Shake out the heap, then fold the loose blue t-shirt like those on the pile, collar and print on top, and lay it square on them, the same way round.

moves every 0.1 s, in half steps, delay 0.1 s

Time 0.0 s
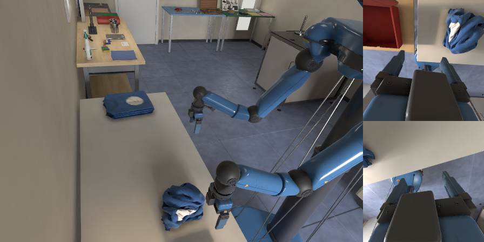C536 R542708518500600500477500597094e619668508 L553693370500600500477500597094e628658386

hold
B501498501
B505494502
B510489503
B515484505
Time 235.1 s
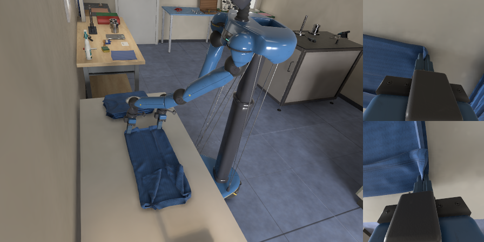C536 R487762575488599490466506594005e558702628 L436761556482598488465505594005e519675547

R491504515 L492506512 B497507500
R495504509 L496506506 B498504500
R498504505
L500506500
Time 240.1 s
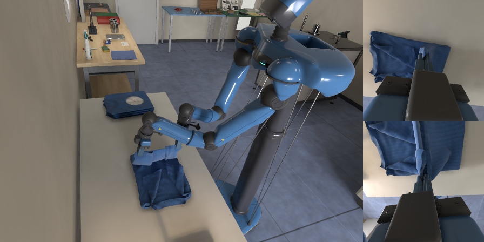C536 R520723484489598481464514592005e580698544 L469723466478597494465498594005e559686463

B489538501
B491534501
B492529500
B493524500
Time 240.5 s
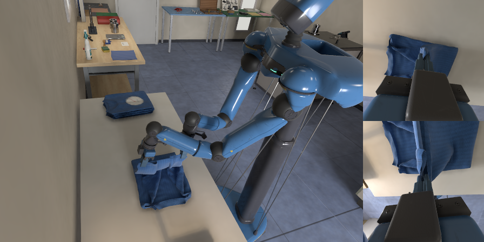C536 R527722467489598481464514592005e587698528 L476723448478597494465498594005e566686446

B495518500
B497512500
B498505500
hold
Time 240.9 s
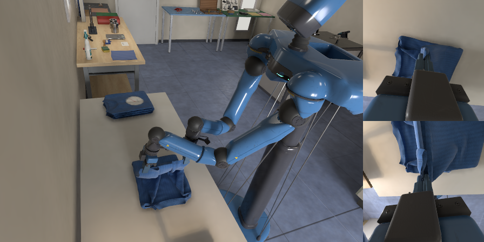C536 R530723459489598481464514592005e590698520 L479723440478597494465498594005e569686438

hold
hold
hold
hold
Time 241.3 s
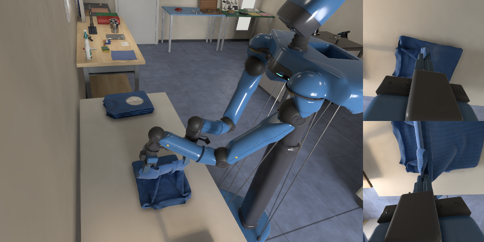C536 R530723460489598481464514592005e590698519 L479723441478597493465499594005e569686438

hold
hold
hold
hold
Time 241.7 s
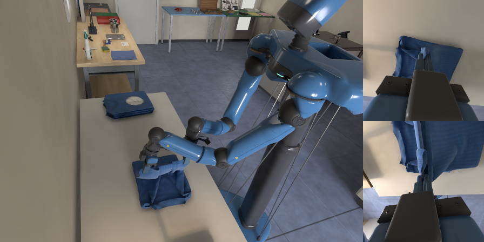C536 R530723459489598481464514592005e590698519 L479723440478597494465498594005e569686438

R499500503 L499500503
R500500504 L500500504 B499502500
R497498508 L497498508 B499505500
R496498512 L496498510 B498507500
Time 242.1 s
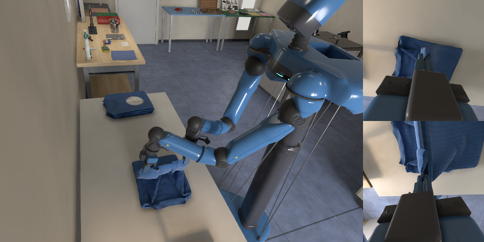C536 R530723460489598481464514592005e591699519 L479723441478597493465499594005e569686438

R495500515 L495498513 B498508499
R492500518 L492498518 B497510499
R492498523 L492498523 B497512500
R491498525 L491500525 B496513500
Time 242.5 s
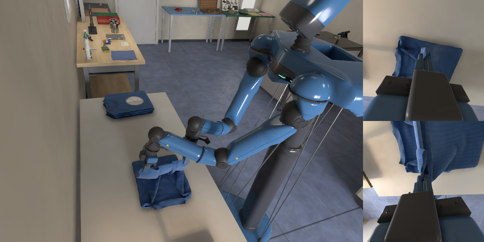C536 R530723460489598481464514592005e592699517 L479723441478597493465499594005e569684436

R491500525 L491500525 B496514499
R489500526 L491498525 B496515499
R491500525 L490498528 B496515500
R489500526 L489500526 B496514500
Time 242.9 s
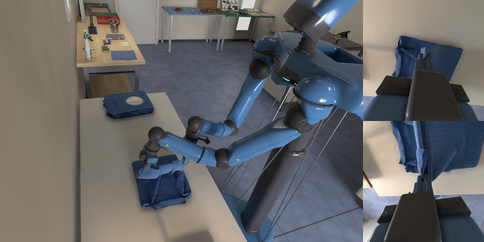C536 R530723460489598481464514592005e594699514 L479723441478597493466499594005e569682432

R489498526 L491500525 B496514499
R491498525 L491498525 B497513499
R494500522 L492498523 B497512500
R493500520 L492498518 B497510500
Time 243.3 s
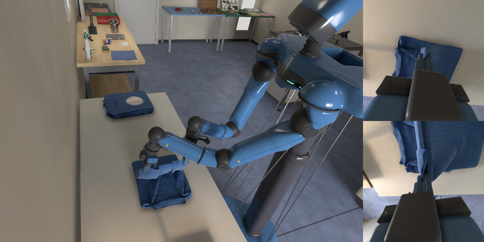C536 R530722460489598481465514592005e597700510 L479723441478597493466499594005e569680429

R493500516500498500500 L495500515 B497508500
R496500512 L496498512 B498507500
R497500510 L497500510500498500500 B499505500
R498498505 L498500505
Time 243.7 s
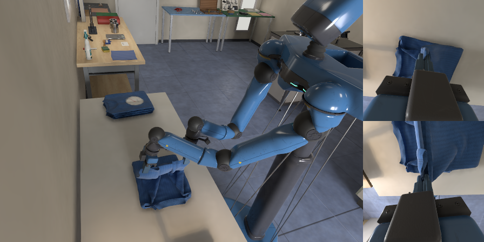C536 R530723459489598481464514592005e598700507 L479723440478597494466498594005e569678427

hold
hold
hold
L502498499
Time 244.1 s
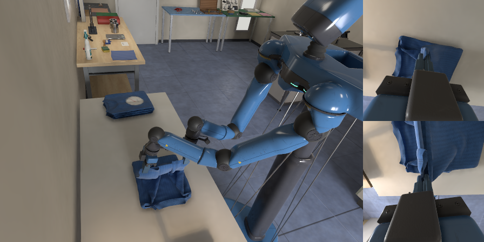C536 R530723460489598481464514592005e598700507 L479723441478597493465499594005e569678427

hold
R502500499
hold
hold
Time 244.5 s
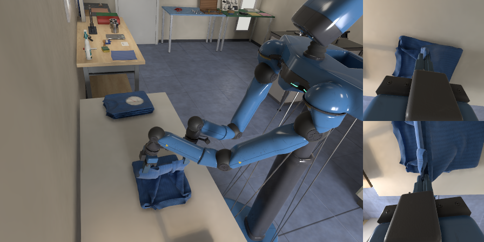C536 R530723459489598481464514592005e598700507 L479723440478597493465499594005e569678427

R500500500 L500500500
R502506495503500501500 L502504495
R504512490 L504512490503500501500
R505520485504500500500 L505520485505500502500
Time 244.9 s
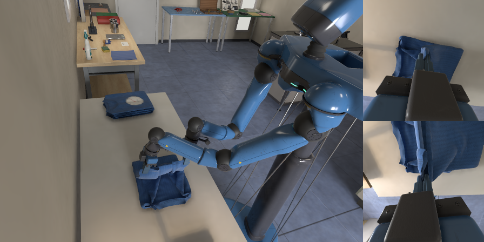C536 R530724459489598482464513592005e599700507 L479723440478597494465498594005e569678427

R505526481504502500500 L505526481
R507534474504502500500 L507534475503502501500
R508542473504500500500 L508542473503502501500
R508544471503500501500 L508546473503500503500
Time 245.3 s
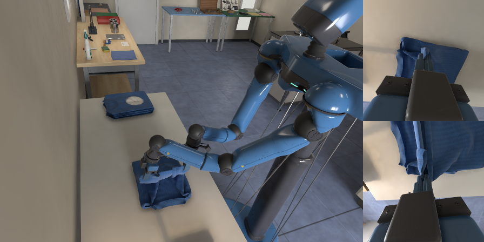C536 R531731454489598486464510593005e600700506 L481730435478597496466496594005e572681424

R508544473503500503500 L508546473503500503500
R509546475503500503500 L509546475504502500500
R510546477503500501500 L506546478
R507548480504500500500 L506548478503500501500
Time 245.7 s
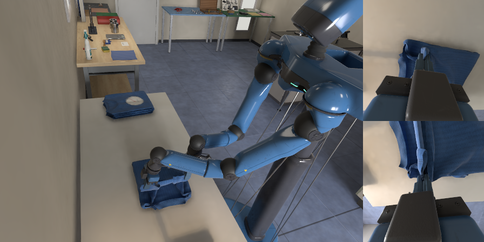C536 R533741448488599488464507593005e601700504 L482741429477597499466493594005e575684420

R505548481 L506548483503500503500
R505542485503502501500 L505542485503500503500
R504534490503502501500 L504536488
R503526492503500501500 L503526492503500501500
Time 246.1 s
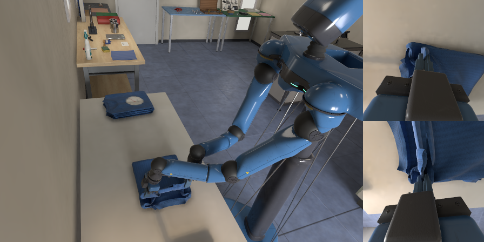C536 R534751444487599491465504594005e601700503 L483751425475597501466490594005e577686418

R500518496503500501500 L503518497
R501508497
L500502500
hold
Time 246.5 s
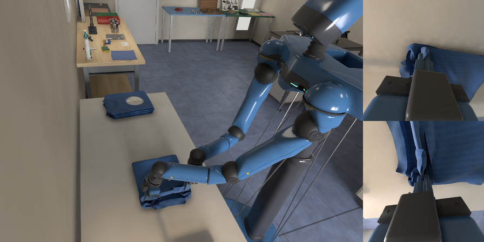C536 R534754443487599493465502594005e601700502 L484755425475597502466489594005e577686417

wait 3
R500500496502500499540 L502498495500502500540
R503500490502500499540 L503498490497502499540
R503498486500500500540 L504498488497500499540
R502498484499500498540 L505498485497500499540
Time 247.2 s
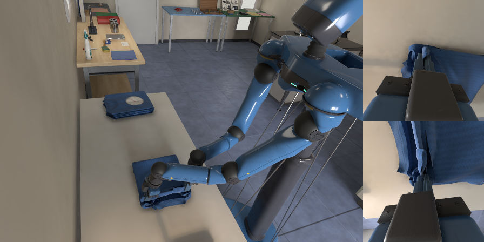C536 R535754442487599493465502594005e600699501 L484754423476597501467490594015e577686417

R504494483499500498540 L508494482495500498540
R505490481499500498540 L507490480495500498529
R505490481499500498533 L506492483496500500500
R505492481 L506494483497500499500
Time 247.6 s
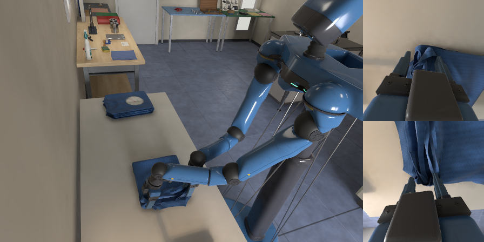C536 R535753438488599493465503594055e599699499 L485753419477597498467494594066e578687416

R506496483 L506496483497500499500
R502498484 L505498485497500499500
R501498491499500498500 L505500491497500499500
R501498497
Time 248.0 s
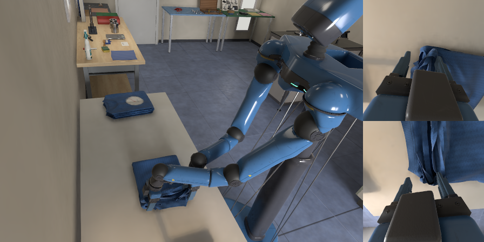C536 R536752434489599493465503594066e598698496 L486752416477597496467496594066e579688415

hold
hold
hold
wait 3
R501496502503500501520 L499496503500500500517
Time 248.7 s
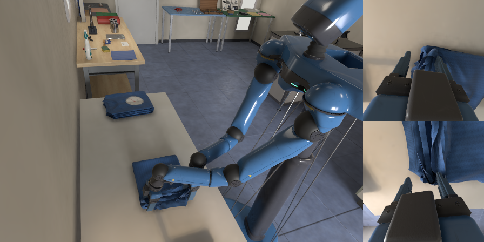C536 R536752434490599492465504594066e598697496 L487752416477597496467496594066e579688415

R501494502 L499494503502500499500
R500496500503502501500 L499496503
R500502500 L501500502503498501500
R500506500503500501500 L501506502
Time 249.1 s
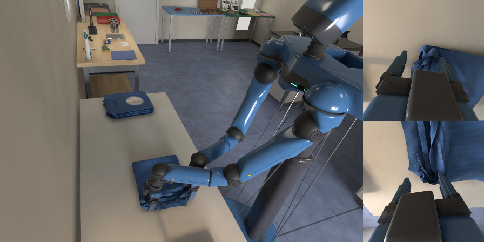C536 R536752434489599494466502594080e598697496 L486752416478597497467495594083e579688415

R501512502503500501500 L500512500502500499500
R500518500503500501500 L499518503
R500522500503500501500 L501522502502500499500
R500520500503500501500 L500522500
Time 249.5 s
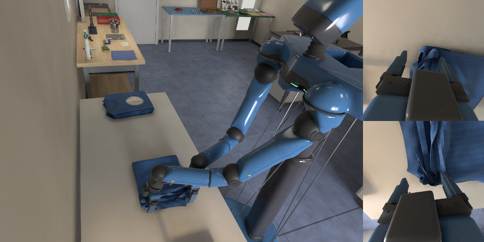C536 R536755434488599496466499594086e598697495 L486755417478598498466494594083e579687415

R500520500 L499520498
R500518500 L500516500
R501516502 L500514500
hold
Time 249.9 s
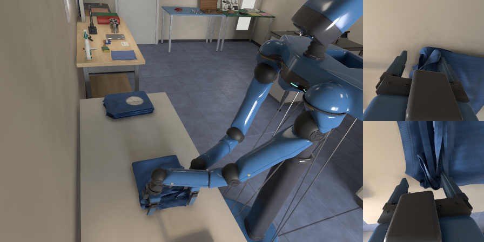C536 R536759434488599497466498594086e597697495 L486759417478598499466494594083e578687415

hold
hold
R500502500502500499500
hold
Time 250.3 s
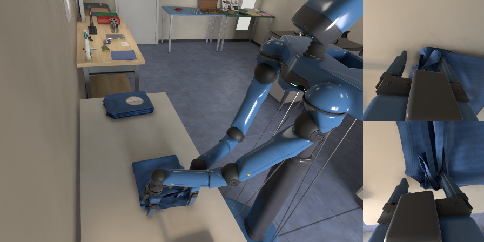C536 R536760434488599497466498594086e597697495 L486760417478598499466494594083e577686415

hold
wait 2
R499504503498500501460 L500504504500500500460
R499508507498500501460 L499508507500500500460
R497506510500500500460 L497506508500500500460
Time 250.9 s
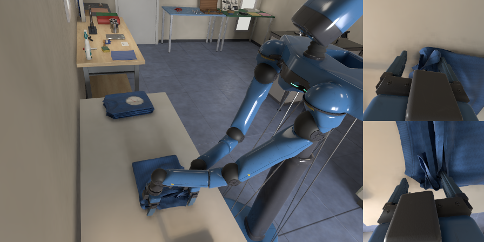C536 R536760434487599498466498594086e597697494 L486760417478598499466493594083e577686415

R497504510 L497504508
R496504510499500498460 L499504507499500498460
R497504508499500498490 L498506505499500498460
R498504505500500500490 L500506504499500498490
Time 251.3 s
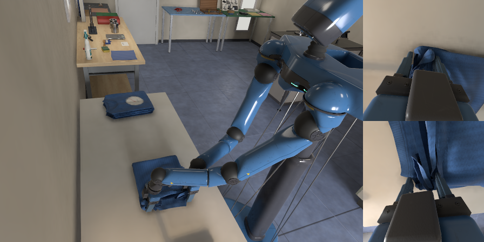C536 R535761437487599498466497594051e598697496 L485760419478598500466493594048e576685415

R498504505500500500490 L502506504497500499490
R498504505499502498490 L501508502497500499490
R498504505499502498490 L501508502500500500490
R500504504500500500490 L501508502500500500490
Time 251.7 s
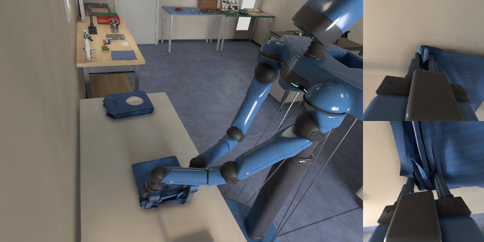C536 R535761438488599498466498594055e598697496 L485760420478597499466493594023e575685416

R501504502500500500490 L501506502499500498490
R500504500499500498490 L502506499499500498490
R498504501499500498490 L501508497499500498492
R500504500500500500490 L500506500499500498490
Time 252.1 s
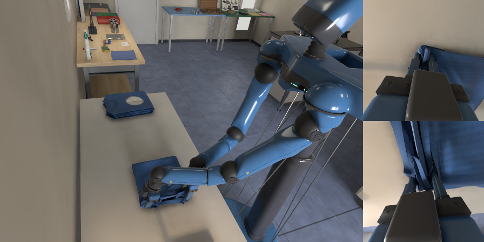C536 R535761438488599498466498594039e598697496 L485760420478597500466493594025e576685416

R500504500500500500490 L502506499499500498490
R500504500499500498490 L502508499498500501491
R500504500499500498490 L502508499498500501494
L500506500499500498492
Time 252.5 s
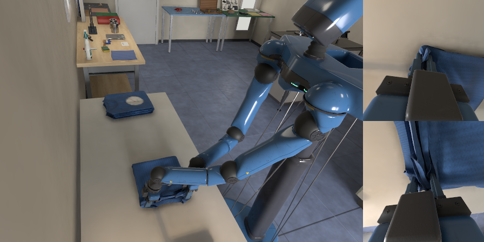C536 R535761438488599498466497594035e598697496 L485760420478597499466493594016e576685416

R500504500498500501490 L501508502499500498492
R500504500498500501490 L502508499499500498495
R500504500500500500490
R500504500499500498490
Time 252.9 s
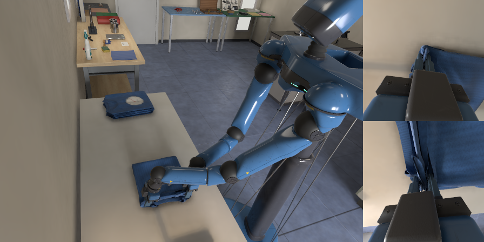C536 R535760438487599498466498594025e598698497 L485760420478598499466493594009e575685416

hold
R499506498500500500492
R499506498500500500492
R500506500499500498495
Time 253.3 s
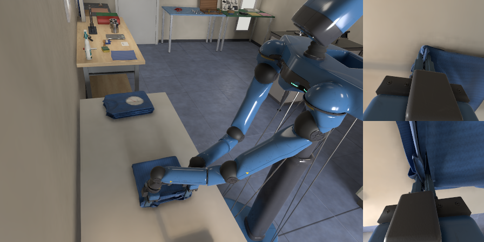C536 R535760438487599498466498594011e598698497 L485760420478598499466493594009e575685416

R500506500499500498495
R500506500500500500495
hold
R500506500502500499495
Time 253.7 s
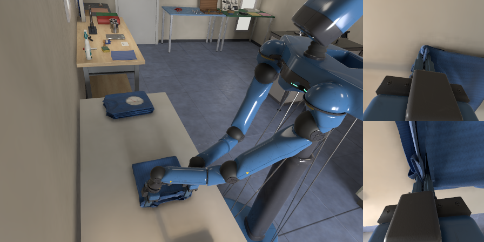C536 R535760438487599498466498594009e598698497 L485760420478598499466493594009e575685416

R500506500502500499495
hold
hold
R500506500499500498500
R500502500 L503504501
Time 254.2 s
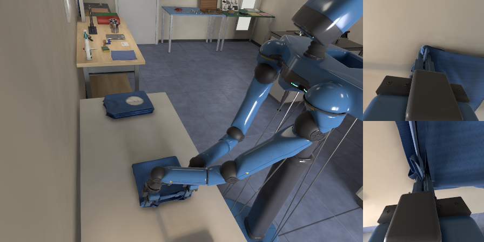C536 R535760438487599498466497594009e598698496 L485760420478598499466493594009e575685416

R500490500e501484502 L502492499e502486499
R502474499e503468501 L502476499e500466500
R501458497e500458500 L500460500e500458500
R502450499e500460500 L501450502e502462499
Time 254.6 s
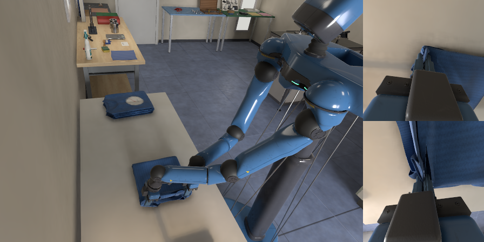C536 R535757438488599498466498594009e598694497 L485757420479598499466494594008e576682416

R500454500e500460500 L501452502e502462499
R500458500e500460500 L500456500e502462499
R500460500e500460500 L500460500e502462499
R500464500e500460500 L500464500e502462499
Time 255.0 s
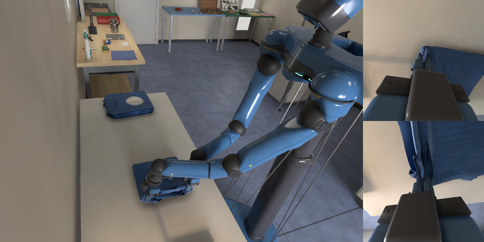C536 R535747438488599498466498594008e598685497 L485747420478598499466494594008e576673416

R500464500e500460500 L500464500e500460500
R500460500e500460500 L500462500e500460500
R500460500e500460500 L500460500e500460500
R502468499e500460500 L500466500e500460500
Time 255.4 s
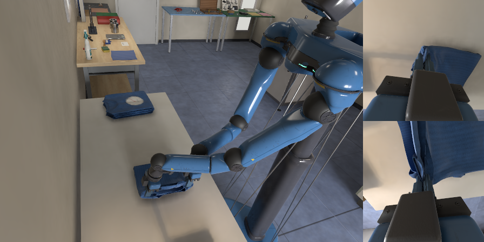C536 R535739438488599498466498594008e598677497 L485739420479598499466494594008e576664416

R502482499e500470500 L500480500e497468499
R500494500e500486500 Le500486500
hold
hold
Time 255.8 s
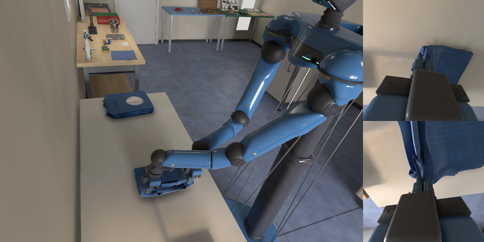C536 R535734438488599498466498594008e598670496 L485734420478598499466494594008e575658416

hold
hold
hold
hold
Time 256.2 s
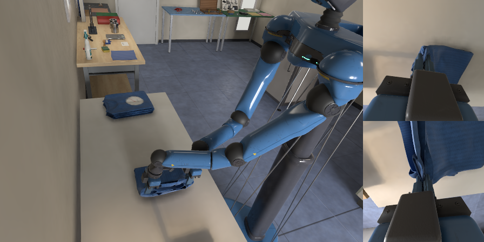C536 R535734438488599498466498594008e598671496 L485734420478598499466494594008e575658416

hold
R499494503 L499494503
R498486505 L498488505501500502500
R499480507 L497480508
R497474510501500502500 L497474510
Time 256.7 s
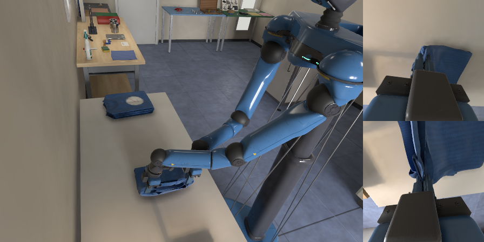C536 R534733439488599498466498594008e598671497 L485733421478598499466493594008e576658416

R496466512499500503500 L496466512500502500500
R496462517 L495460515
R495456519 L492456518
R491452521501500502500 L491452521501500502500
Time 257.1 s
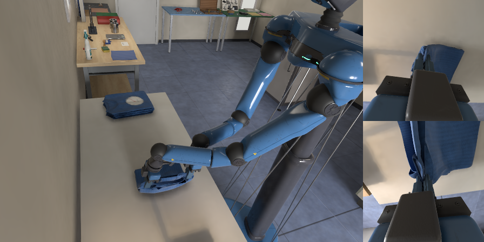C536 R534726441487599497466498594008e599672499 L484726423478597499467493594008e576658417

R492450523499500503500 L492448523
R495450524499500503500 L494450522
R495450524500500504500 L492450523498500501500
R493450525500500504500 L493450525
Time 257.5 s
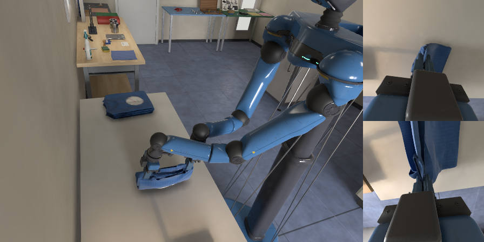C536 R532715446485599496466499594008e599672501 L482715428477597500467493594008e575658419

R493450525500498504500 L495450524501498502500
R493450526500498504500 L495450524501498502500
R492452529499498507500 L495450524499498503500
R492452529499498507500 L495450524499496503500
